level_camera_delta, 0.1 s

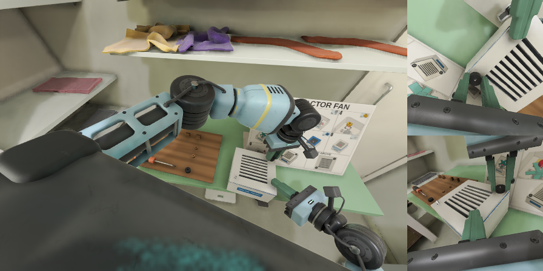R 248 457 193, -46 36 82, 87 0 49, 0. L 272 452 298, 0 100 0, -98 0 -18, 23. Base. Camera 1418, 0 74 67, 100 0 0

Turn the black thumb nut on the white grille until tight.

R500505500498500500500 L500500500500546500490 B500500500
